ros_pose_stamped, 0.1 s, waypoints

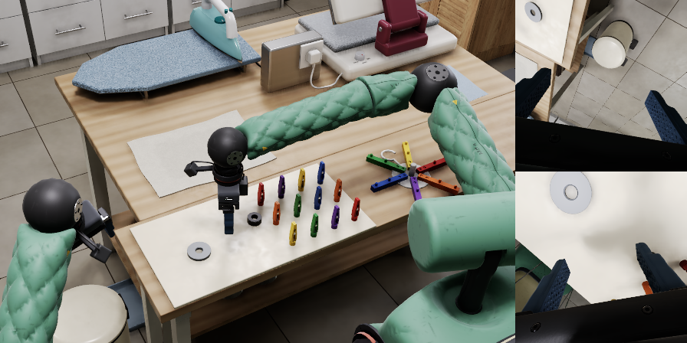R 621 213 102, 0 -1 -100, 94 -33 0, 78. L 454 568 295, 37 -16 -91, -23 94 -26, 110. Base. Camera -440 630 1214, 69 -32 -65, -40 -92 3
right_pose: {position: {x: 0.6206, y: 0.2125, z: 0.1020}, orientation: {x: 0.816, y: 0.577, z: -0.002, w: 0.002}}
right_gripper: {position: 0.0778}
left_pose: {position: {x: 0.4544, y: 0.5676, z: 0.2949}, orientation: {x: -0.138, y: 0.969, z: -0.110, w: 0.176}}
left_gripper: {position: 0.1100}
base: {forward: 0.0000, left: 0.0000, turn_left: 0.000}

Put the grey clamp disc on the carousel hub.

right_pose: {position: {x: 0.6210, y: 0.2875, z: 0.0600}, orientation: {x: 0.790, y: 0.613, z: 0.001, w: -0.001}}
left_pose: {position: {x: 0.4545, y: 0.5673, z: 0.2948}, orientation: {x: -0.135, y: 0.969, z: -0.109, w: 0.177}}
base: {forward: 0.0000, left: 0.0001, turn_left: 0.000}
